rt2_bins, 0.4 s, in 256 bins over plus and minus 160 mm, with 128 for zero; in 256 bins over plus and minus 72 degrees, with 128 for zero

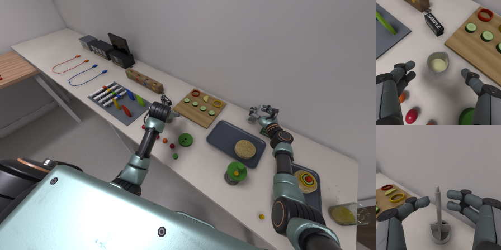R 773 -148 112, 91 40 -14, 41 -91 0, 29, tips 0 -24 130, 12 22 131, -12 22 131. L 574 311 80, 57 24 -79, 38 -93 0, 91, tips 0 55 146, 12 -53 147, -12 -54 147. Base. Head 20 53. Camera 124 26 684, 56 21 -80, 34 -94 0

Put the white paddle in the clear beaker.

0 131 129 127 128 129 128 197 128 128 128 128 128 128 128 128 128 128 128 128 128 128 128 70 128 128 128 128 128 128 128 128 128 128 128 128 128 128
